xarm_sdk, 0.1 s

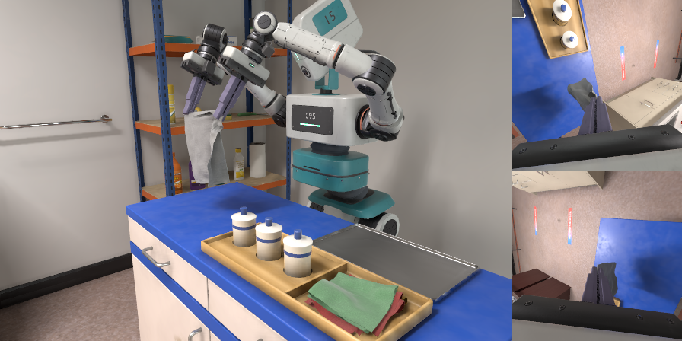R 576 -100 310, 46 9 -88, -89 1 -46, 2. L 581 86 311, 45 -22 -87, 88 -2 47, 2. Base. Camera 1115 934 404, -59 -77 -24, -79 61 -1
right.set_servo_cartesian([575.6, -99.7, 310.1, -152.5, 5.1, -88.2])
right.set_gripper_position(15)
left.set_servo_cartesian([580.9, 86.2, 311.2, 151.7, 10.7, 83.0])
left.set_gripper_position(15)
base.move(0.0, 0.0, 0.0)

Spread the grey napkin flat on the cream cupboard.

right.set_servo_cartesian([577.7, -100.6, 310.3, -152.0, 4.9, -88.3])
right.set_gripper_position(27)
left.set_servo_cartesian([582.2, 87.9, 311.9, 151.2, 10.5, 83.0])
left.set_gripper_position(0)
base.move(0.1, 0.0, 0.0)
